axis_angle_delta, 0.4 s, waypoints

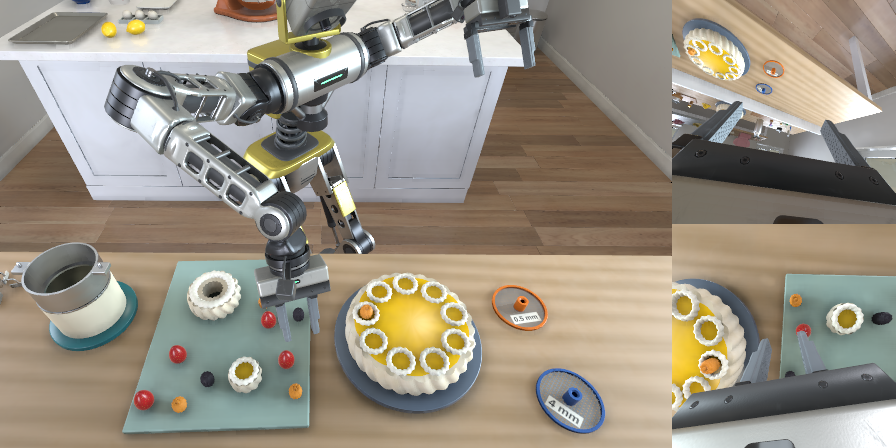R 487 -458 99, 33 -17 -93, -47 -88 0, 38. L 480 105 385, 56 -26 -79, 42 91 0, 110. Camera 768 -677 692, -49 52 -70, 72 69 1

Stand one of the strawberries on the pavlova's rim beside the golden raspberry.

right position: -1.1 -3.1 -1.8; rotation: -0.06 -0.01 -1.00 3.8
left position: 0.0 0.0 0.0; rotation: 0.34 -0.01 0.94 0.1
